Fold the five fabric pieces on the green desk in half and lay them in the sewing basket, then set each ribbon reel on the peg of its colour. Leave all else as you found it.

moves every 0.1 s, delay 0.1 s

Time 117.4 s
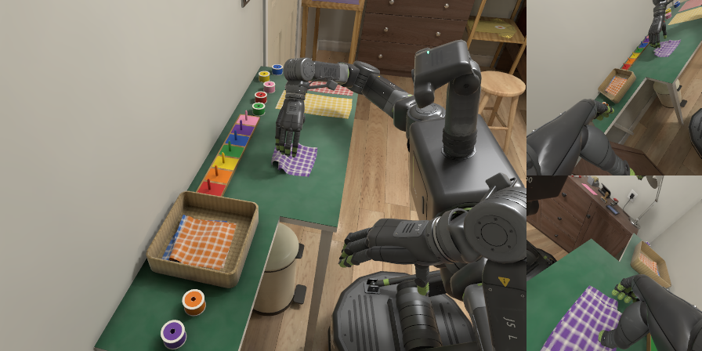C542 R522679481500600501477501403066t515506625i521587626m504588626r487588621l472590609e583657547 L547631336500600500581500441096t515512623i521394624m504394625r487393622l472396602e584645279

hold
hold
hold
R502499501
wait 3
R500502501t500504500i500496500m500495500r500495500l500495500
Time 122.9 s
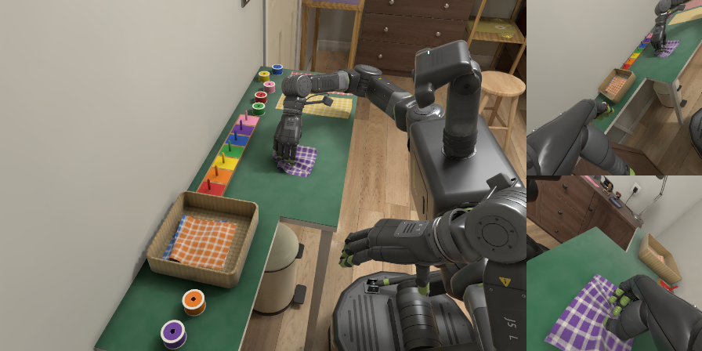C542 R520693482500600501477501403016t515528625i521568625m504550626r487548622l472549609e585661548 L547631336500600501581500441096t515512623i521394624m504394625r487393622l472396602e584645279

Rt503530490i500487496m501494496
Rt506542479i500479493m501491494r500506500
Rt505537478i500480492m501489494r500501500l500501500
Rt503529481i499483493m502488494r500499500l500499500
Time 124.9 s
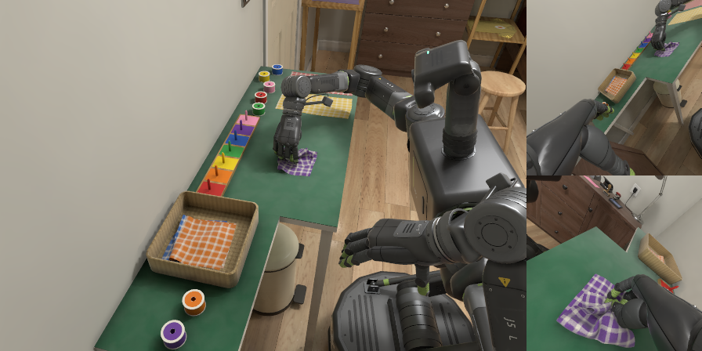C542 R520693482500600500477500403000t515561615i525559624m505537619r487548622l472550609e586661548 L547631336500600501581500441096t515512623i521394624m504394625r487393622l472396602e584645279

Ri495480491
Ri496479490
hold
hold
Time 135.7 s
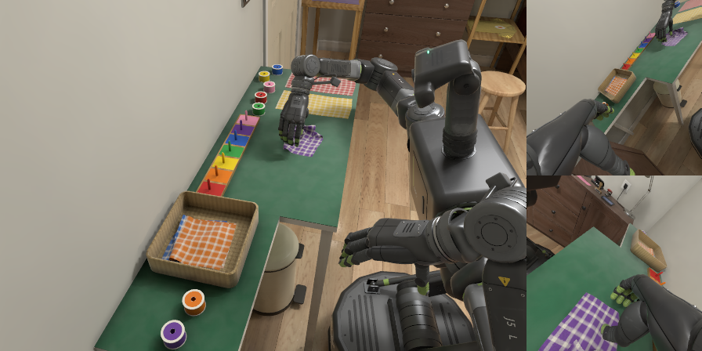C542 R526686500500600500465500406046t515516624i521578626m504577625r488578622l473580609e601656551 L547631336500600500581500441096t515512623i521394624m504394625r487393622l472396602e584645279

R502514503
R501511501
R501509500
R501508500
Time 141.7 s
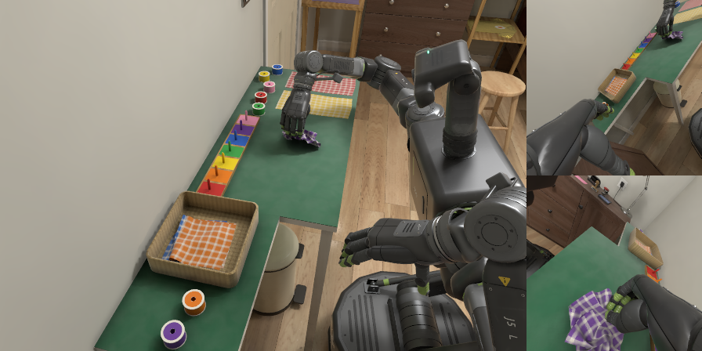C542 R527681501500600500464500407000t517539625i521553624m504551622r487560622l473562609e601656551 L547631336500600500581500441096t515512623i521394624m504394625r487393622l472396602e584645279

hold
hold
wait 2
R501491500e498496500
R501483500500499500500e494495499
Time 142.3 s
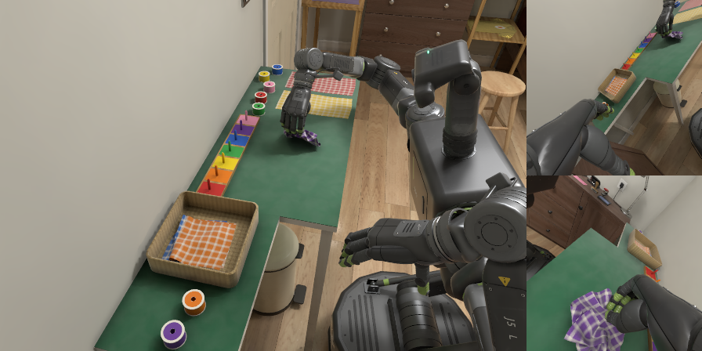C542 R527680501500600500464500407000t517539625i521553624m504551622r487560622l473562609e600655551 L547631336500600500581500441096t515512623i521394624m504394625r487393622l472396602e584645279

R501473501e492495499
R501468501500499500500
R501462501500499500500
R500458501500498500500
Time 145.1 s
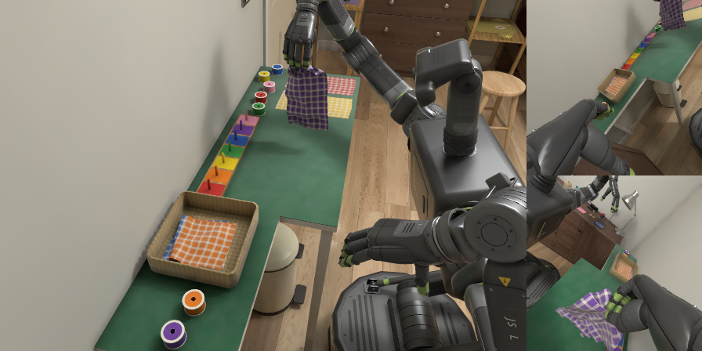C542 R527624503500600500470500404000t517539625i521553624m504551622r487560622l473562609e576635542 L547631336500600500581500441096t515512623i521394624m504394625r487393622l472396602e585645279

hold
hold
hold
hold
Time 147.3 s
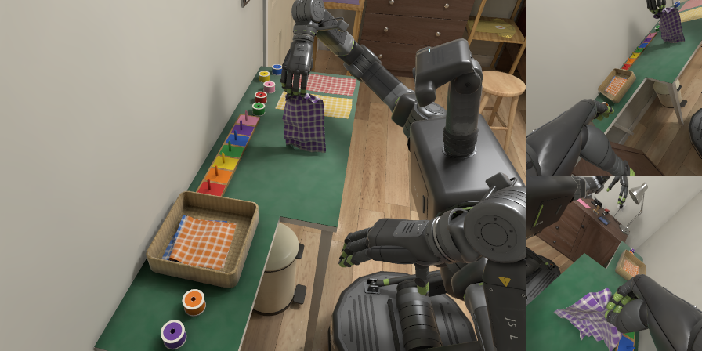C542 R526644494500600500473500404000t517539625i521553624m504551622r487560622l473562609e580645546 L547631336500600500581500441096t515512623i521394624m504394625r487393622l472396602e585645279

R497517481e499503500
R497517481499499500500
R497517481
R497517481
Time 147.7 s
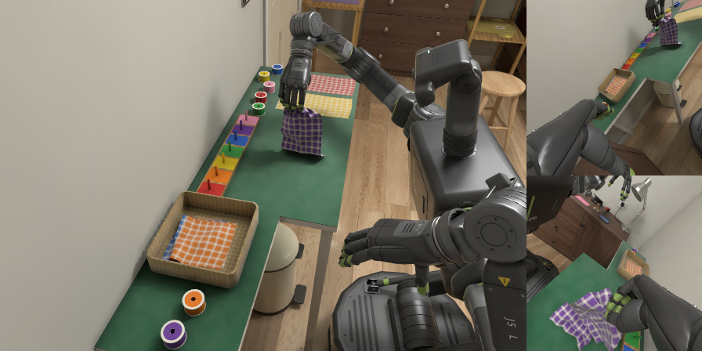C542 R524651486500600500474500404000t518539625i521553624m504551622r487560622l473562609e579646545 L547631336500600500581500441096t515512623i521394624m504394625r487393622l472396602e585645279

R497517481
R498517481
R498517481
R497516480
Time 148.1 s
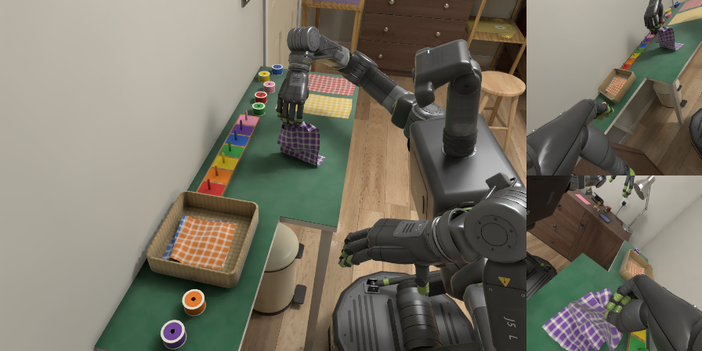C542 R523657480500600500474500403000t518539625i521553624m504551622r487560622l473562609e578648545 L547631336500600500581500441096t515512623i521394624m504394625r487393622l472396602e585645279

R497516480
R497517480
R497517481
R497516480e491503496
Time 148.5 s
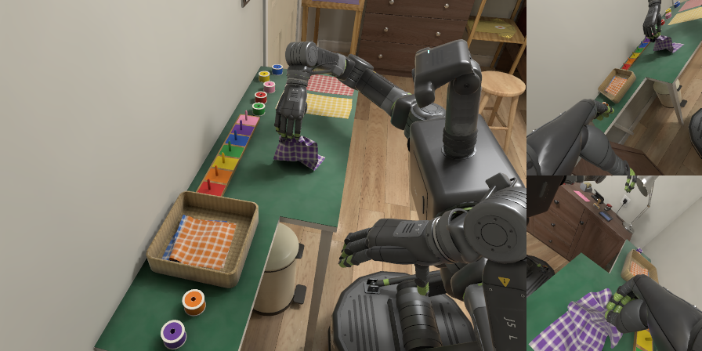C542 R521665471500600500474500403000t518539625i521553624m504551622r487560622l473562609e573651543 L547631336500600500581500441096t515512623i521394624m504394625r487393622l472396602e585645279

R497516480e490503495
R497516480e489504494
R497516481e490504494
R497517481500500500500
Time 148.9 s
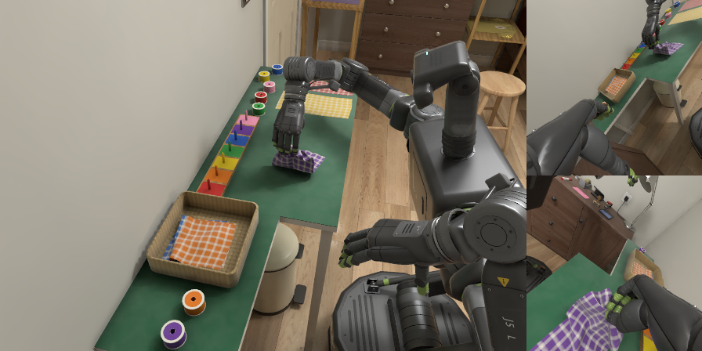C542 R519672463500600500474500403000t518539625i521553624m504551622r487560622l473562609e569652541 L547631336500600501581500441096t515512623i521394624m504394625r487393622l472396602e584645279

R497517481502500500500
R497516480503500499500
R497517480504500499500
R497517480504500499500
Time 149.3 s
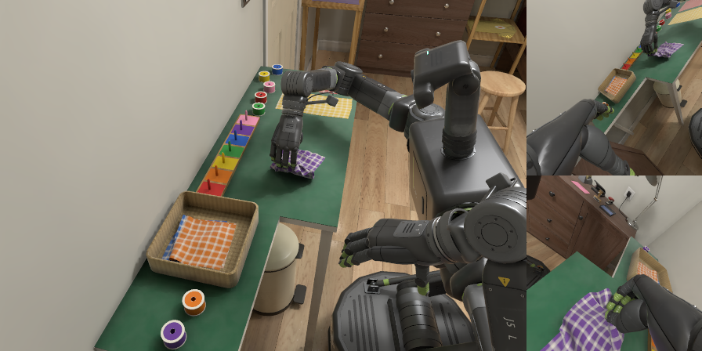C542 R518679455501600503474503403000t518539625i521553624m504551622r487560622l473562609e563654536 L547631336500600500581500441096t515512623i521394624m504394625r487393622l472396602e584645279

R497517481504500499500
R497517481504500499500
R497516483504500499500
R498514484504500500500
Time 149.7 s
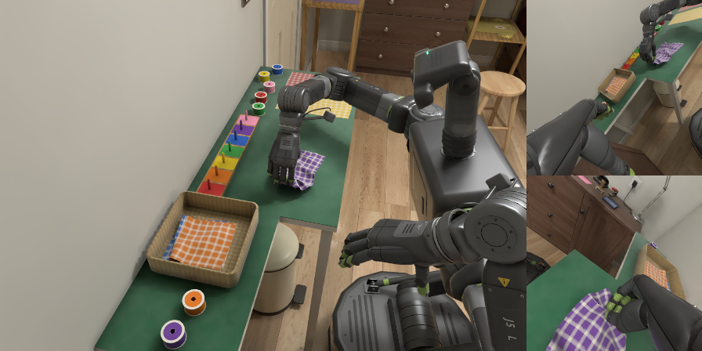C542 R516686447503600509474509404000t517539625i521553624m504551622r487560622l473562609e556655531 L547631336500600500581500441096t515512623i521394624m504394625r487393622l472396602e584645279

R498511487503500500500
R499508490502500500500
R500504496501500500500
R501501499
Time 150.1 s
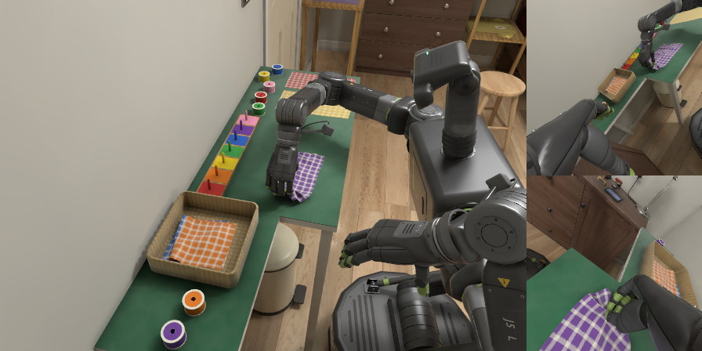C542 R515691442504599513474513404000t518539625i521553624m504551622r487560622l473562609e552656527 L547631336500600501581500441096t515512623i521394624m504394625r487393622l472396602e584645279

R501499501
hold
hold
R501499500t497493500i500510502m500511504r500502500l500502500
R500499499t497485499i500518501m500517503r500507500l500507500
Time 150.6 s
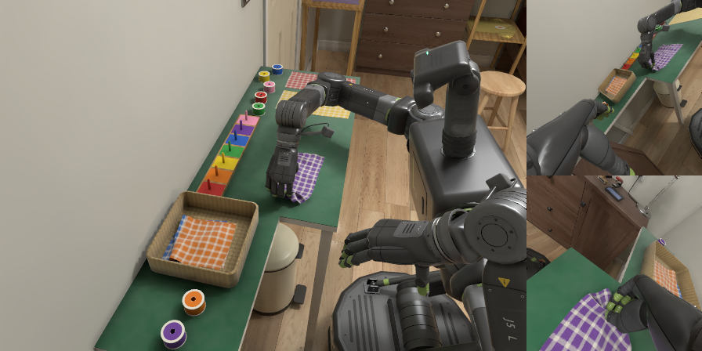C542 R515691442504599513474513404001t517538624i521555624m504553623r487561622l473563609e552656527 L547631336500600501581500441096t515512623i521394624m504394625r487393622l472396602e584645279

R500498498499500500500t497480500i500522501m500519503r500513500l500511500
R500498497t499482500i500517500m500517501r500512500l500514500
R501498497498500501500t500485500i500513500m500516500r500515500l500516500
R501499498t501491500i500507500
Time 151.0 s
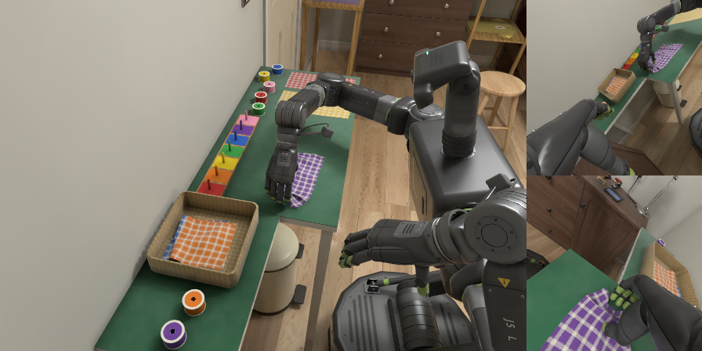C542 R515691441503599512474512404048t514516624i521579625m504577626r487576622l473579609e552656526 L547631336500600501581500441096t515512623i521394624m504394625r487393622l472396602e584645279

R501499499
R500498498499500500500m500501500
R500493499498500500500
R501487501497500501500e502494502
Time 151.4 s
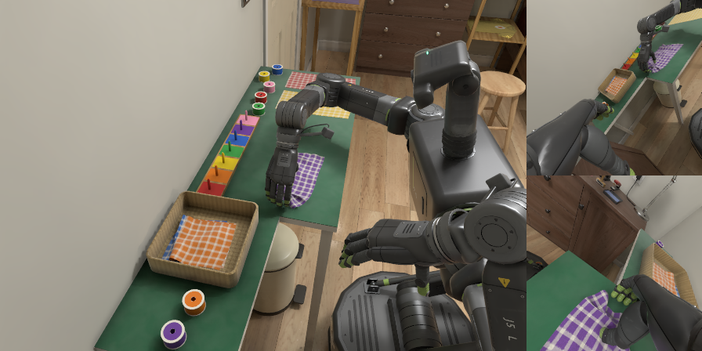C542 R515690440503599510474510404056t515511624i521582625m504582625r487582622l473585609e551657526 L547631336500600501581500441096t515512623i521394624m504394625r487393622l472396602e584645279

R502480504497500501500e504491505
R502477506497500501500e506491507
R503479515497500501500
R505484524497500501500
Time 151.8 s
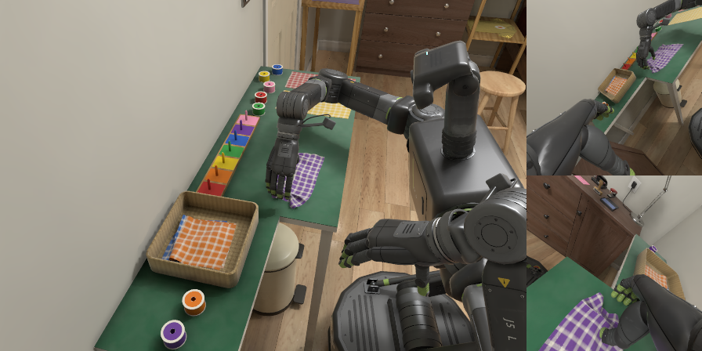C542 R515682442502600506474506404056t515511624i521582625m504582625r487582622l473585609e554653529 L547631336500600501581500441096t515512623i521394624m504394625r487393622l472396602e584645279

R507491531497500501500
R507496533
R507499533498500500500
R507500532
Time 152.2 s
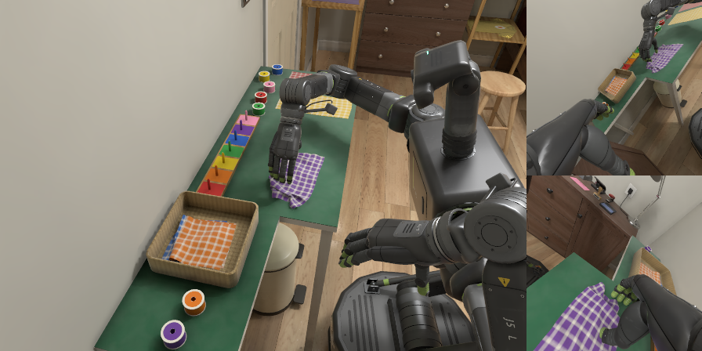C542 R517680454501600502474503403056t515511624i521582625m504582625r487582622l473585609e564655537 L547631336500600501581500441096t515512623i521394624m504394625r487393622l472396602e584645279

R507499530499500500500
R506499528499500501500
R505499523
R504499517499500500500
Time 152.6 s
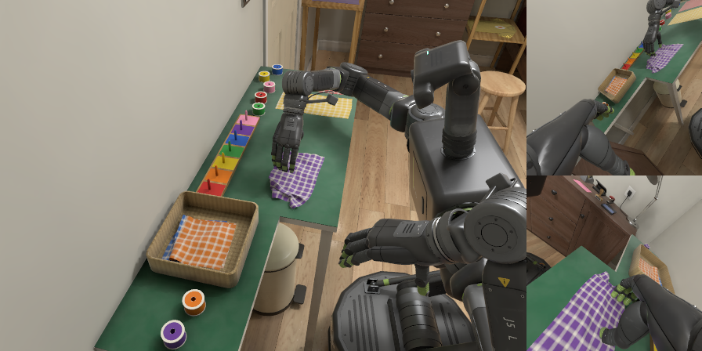C542 R519680464500600501474501403056t515511624i521582625m504582625r487582622l473585609e571656542 L547631336500600501581500441096t515512623i521394624m504394625r487393622l472396602e584645279

R502499509
R501500504
hold
R501499500
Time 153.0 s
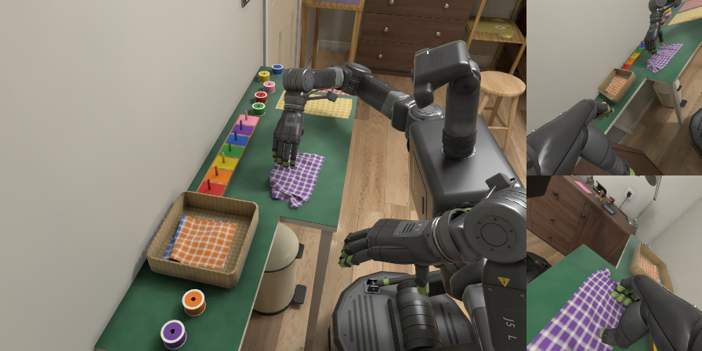C542 R520680468500600500474500403056t515511624i521582625m504582625r487582622l473585609e575656543 L547631336500600501581500441096t515512623i521394624m504394625r487393622l472396602e584645279

hold
R501500498
R501502496500501500500
R501505493e498498499
R500507490500502500500
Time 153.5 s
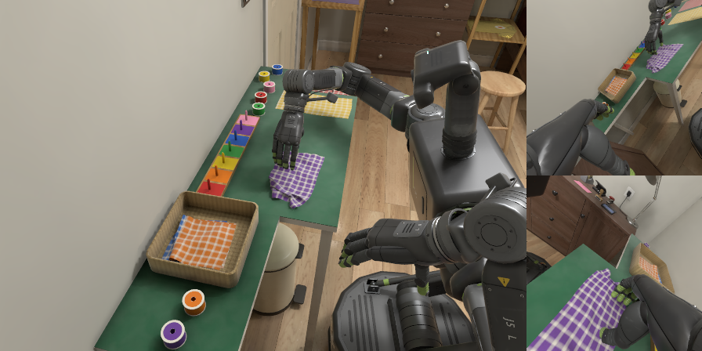C542 R520681466500600500473500404056t515511624i521582625m504582625r487582622l473585609e574656543 L547631336500600500581500441096t515512623i521394624m504394625r487393622l472396602e584645279

R500509487500503500500
R501512486500503500500
R501514488500503501500
R501514492
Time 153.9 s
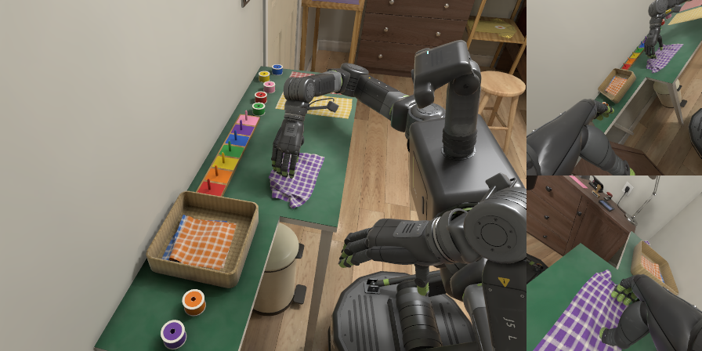C542 R519686461500600500469501405056t515511624i521582625m504582625r487582622l473585609e572657542 L547631336500600501581500441096t515512623i521394624m504394625r487393622l472396602e584645279

R501513496
R501511499
R501509500
R501507500
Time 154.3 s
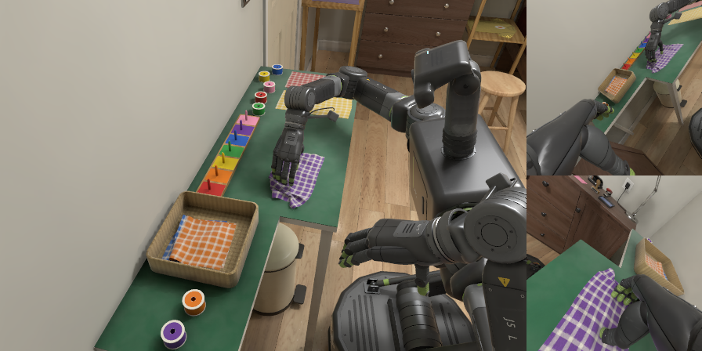C542 R519691460500600500469500405056t515511624i521582625m504582625r487582622l473585609e572659542 L547631336500600501581500441096t515512623i521394624m504394625r487393622l472396602e584645279

R501507501
R501505501
R501503501
hold
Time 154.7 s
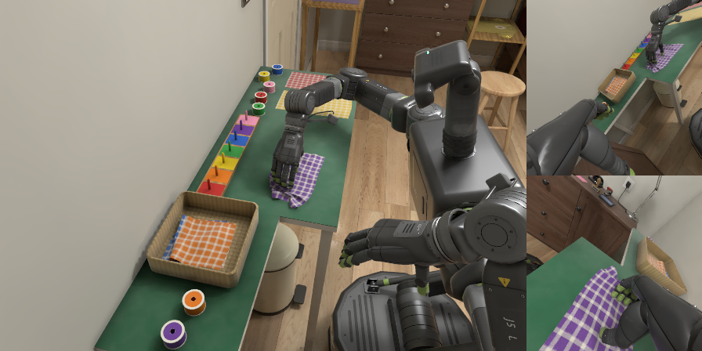C542 R519693460500600500469500405056t515511624i521582625m504582625r487582622l473585609e573660542 L547631336500600501581500441096t515512623i521394624m504394625r487393622l472396602e584645279

hold
Rt502517500i500487500m500487500r500486500l499488501
Rt502522500i501490501m500489502r499487501l499482501
Ri500489501m500489501r500487500l500483500
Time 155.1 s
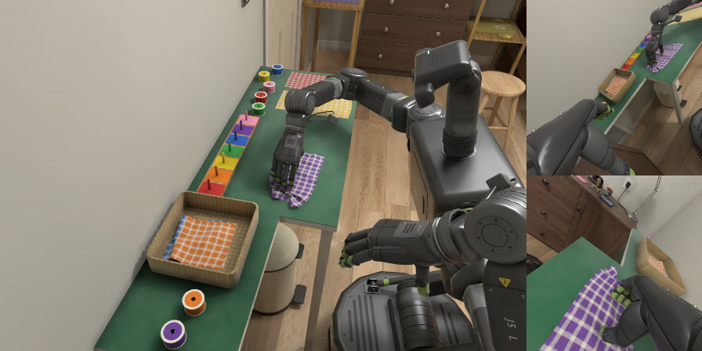C542 R519693460500600500469500405044t516517625i521576626m504576626r487575622l472577610e573660542 L547631336500600501581500441096t515512623i521394624m504394625r487393622l472396602e584645279

R501502500i500489500m500488500r501490499l501490499
Ri499489499m500488499
Ri499488498
Ri499485497
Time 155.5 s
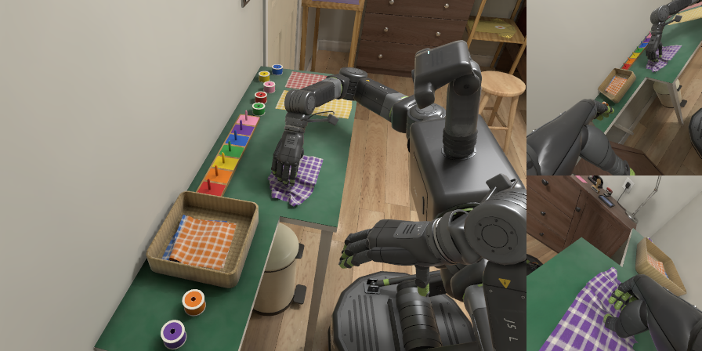C542 R519693459499600500469499405017t517532624i521566626m504562626r488562622l472564609e573660542 L547631335500600501581500441096t515512623i521394624m504394625r487393622l472396602e584645279

Ri500485496
Ri500496499
Ri500505501
Ri500508502
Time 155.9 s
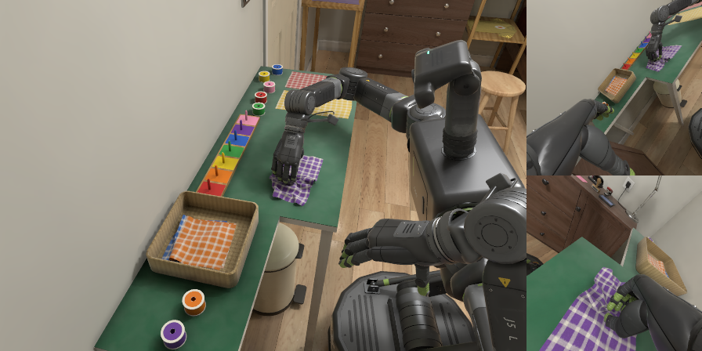C542 R520693459500600500469500405009t517534624i521555624m504561625r488562622l472564609e573660542 L547631336500600501581500441096t515512623i521394624m504394625r487393622l472396602e584645279

hold
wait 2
Rt501509499i500492498m500489496r500498500l500498500
hold
Rt501510499
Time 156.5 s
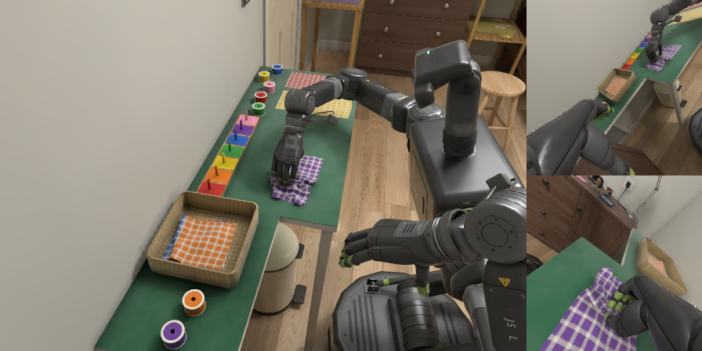C542 R520693460500600500469500405004t517536624i521554624m504555623r488561622l472563609e573660542 L547631336500600501581500441096t515512623i521394624m504394625r487393622l472396602e584645279

Rt501510498
Rt501515496
Rt500519494
Rt500521492
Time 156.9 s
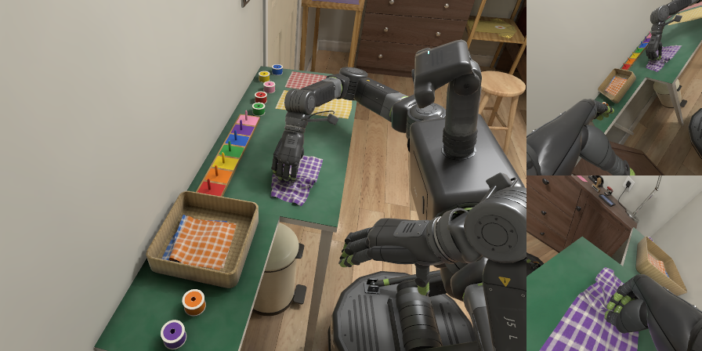C542 R520693460500600500469500405000t518540625i521554624m504550622r488560622l472562609e573660542 L547631336500600500581500441096t515512623i521394624m504394625r487393622l472396602e584645279

Rt500519492
Rt501507497
Rt501503498
Rt501502499
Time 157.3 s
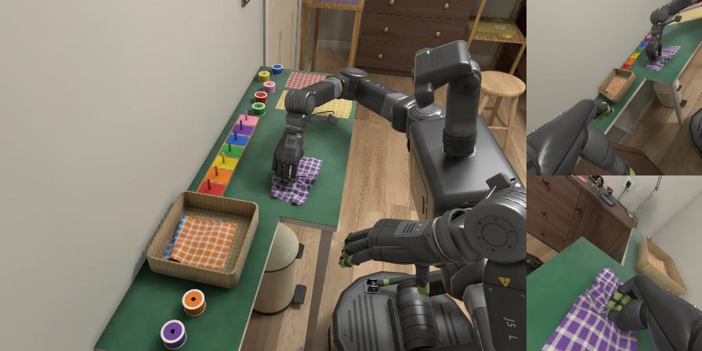C542 R520693460500600500469500405000t517542624i521556625m504551622r488560622l472562609e573660542 L547631336500600501581500441096t515512623i521394624m504394625r487393622l472396602e584645279

hold
Rt501505498
R501500501t501507497
R501497501t500509497
R501493501t501506498
R501489500t501503499
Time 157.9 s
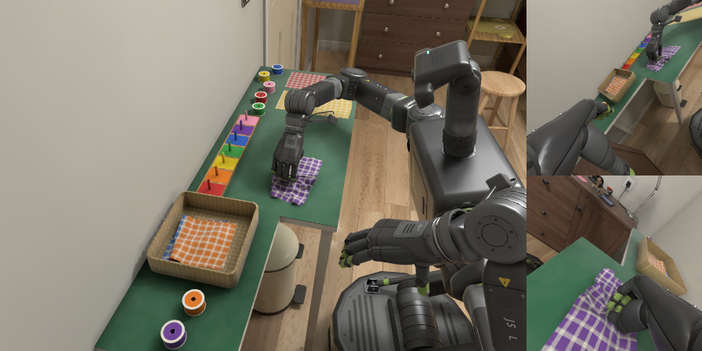C542 R520693460500600500469500405000t517541624i521555624m504550621r488560622l472562609e572660542 L547631336500600501581500441096t515512623i521394624m504394625r487393622l472396602e584645279

R501486500
R501484500t501502499
R501481500
R501479500
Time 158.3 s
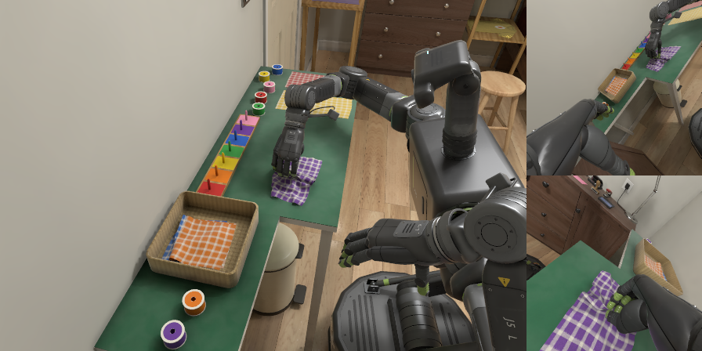C542 R520687460500600500469500405000t517540624i521554624m504550622r488560622l472562609e571658542 L547631336500600501581500441096t515512623i521394624m504394625r487393622l472396602e584645279

R501477501
R501477501e496489498
R501481501e498490499
R501490500
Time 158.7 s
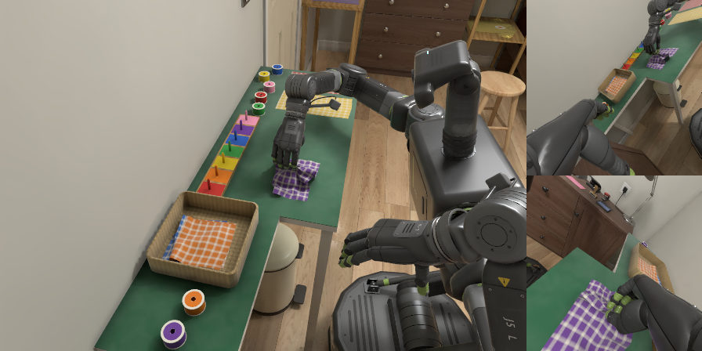C542 R520679460500600500469500405000t517539624i521554624m504550621r488560622l472562609e570654541 L547631336500600500581500441096t515512623i521394624m504394625r487393622l472396602e584645279

hold
hold
hold
hold
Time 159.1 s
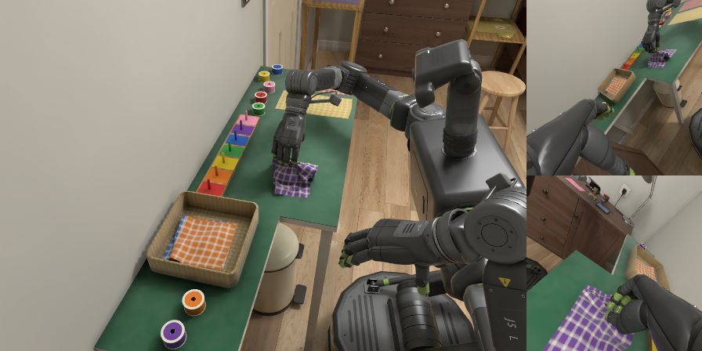C542 R520678460500600500469500405000t517539624i521554624m504550621r488560622l472562609e570654541 L547631336500600501581500441096t515512623i521394624m504394625r487393622l472396602e585645279

hold
R501493500
R500485499500501500500
R500477498500502500500
R500472498500503500500
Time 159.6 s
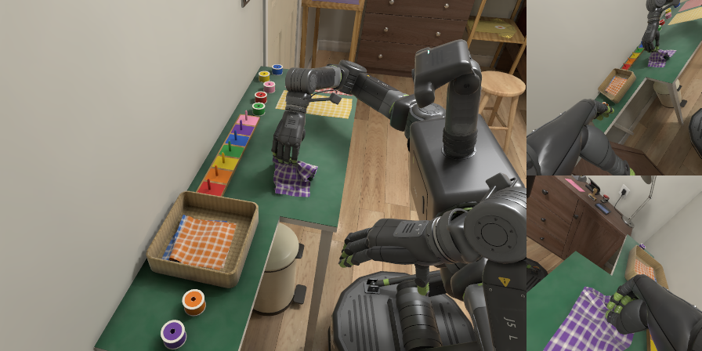C542 R519674459500600500468500405000t517539624i521554624m504550621r488560622l472562609e568652540 L547631336500600500581500441096t515512623i521394624m504394625r487393622l472396602e585645279

R500468498500503500500
R500465497500504500500
R498465492499504500500
R497467488500504500500e487482490
